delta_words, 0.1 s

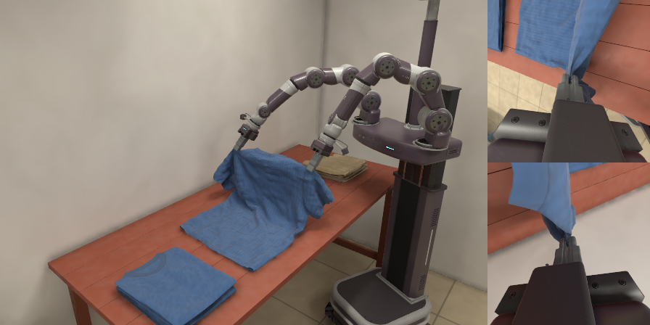R -42 619 1717, -58 82 -4, -53 -41 -75, 3. L 273 621 1452, -47 87 -14, 55 41 73, 3. Base. Camera 1690, -1 38 93, 100 2 0

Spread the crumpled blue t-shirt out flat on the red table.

R right 13 down 18 away 16 tipaway 0 close 3 L right 14 down 17 away 16 tipright 2 open 3 B500500500
